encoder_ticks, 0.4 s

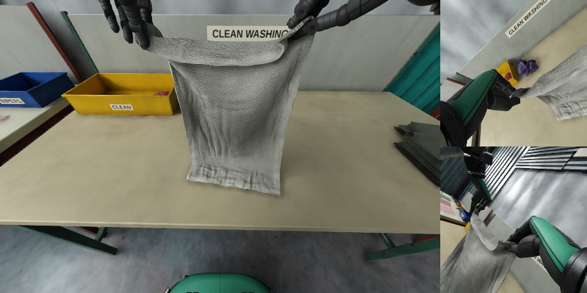R joints 95 82 -52 129 111 -28 0, 463 -120 1202, 47 59 -65, 42 50 76, 0, tips 15 36 126, 22 51 126, 4 48 126, -12 47 122, -28 49 109. L joints 136 47 -78 111 88 -98 64, 463 120 1186, 8 1 -100, -100 0 -8, 0, tips 15 -38 125, 19 -53 126, 4 -49 126, -12 -47 122, -28 -49 109. Torso joints 185. Base. Head 0 34. Camera 174 0 1230, 70 0 -72, 0 -100 0
3126,2986,1452,3517,3307,1731,2047,0,15,36,126,22,51,126,4,48,126,-12,47,122,-28,49,109,3598,2577,1155,3313,3050,932,2772,0,15,-38,125,19,-53,126,4,-49,126,-12,-47,122,-28,-49,109,185,0,0,2048,2049,2440

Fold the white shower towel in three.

3084,2941,1416,3475,3249,1745,2024,0,17,63,116,20,37,120,5,42,123,-12,47,122,-28,50,109,3540,2571,1125,3292,2994,984,2757,0,18,-63,115,20,-37,120,5,-41,122,-12,-47,122,-28,-49,109,185,0,0,2048,2049,2440
